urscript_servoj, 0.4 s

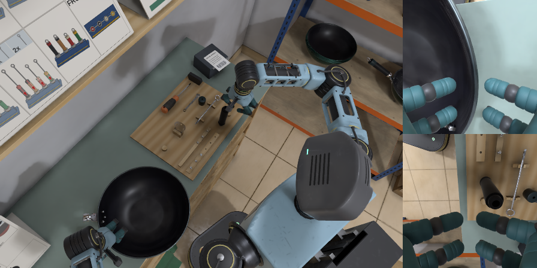R joints 85 46 -78 109 84 -104 44, 453 -185 180, 4 -13 -99, 95 32 0, 12, tips 19 -14 109, 19 14 110, -19 14 109, -19 -14 109. L joints 77 107 -92 118 -84 71 112, 324 439 81, 4 -17 -98, -24 96 -18, 28, tips 19 22 109, 19 -22 109, -19 -22 109, -19 22 109. Torso joints 726. Base. Camera 105 348 1090, 32 -34 -88, -60 -80 9
servoj([1.4814, 0.7978, -1.3625, 1.9099, 1.4586, -1.8236, 0.7609]) # right
rq_move(227) # right
set_thumb([0.019, -0.014, 0.109]) # right
set_index([0.019, 0.014, 0.110]) # right
set_middle([-0.019, 0.014, 0.109]) # right
set_ring([-0.019, -0.014, 0.109]) # right
servoj([1.3392, 1.8665, -1.5982, 2.0595, -1.4613, 1.2458, 1.9634]) # left
rq_move(192) # left
set_thumb([0.019, 0.022, 0.109]) # left
set_index([0.019, -0.022, 0.109]) # left
set_middle([-0.019, -0.022, 0.109]) # left
set_ring([-0.019, 0.022, 0.109]) # left
set_torso([0.726])
set_base([0.000, 0.000, 0.0000])

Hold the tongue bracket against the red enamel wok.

servoj([1.4815, 0.7966, -1.3628, 1.9082, 1.4586, -1.8240, 0.7603]) # right
set_index([0.019, 0.015, 0.109]) # right
set_ring([-0.019, -0.014, 0.110]) # right
servoj([1.3619, 1.8867, -1.5247, 2.0772, -1.4233, 1.3333, 1.9716]) # left
rq_move(191) # left
set_thumb([0.019, 0.023, 0.108]) # left
set_ring([-0.019, 0.022, 0.108]) # left
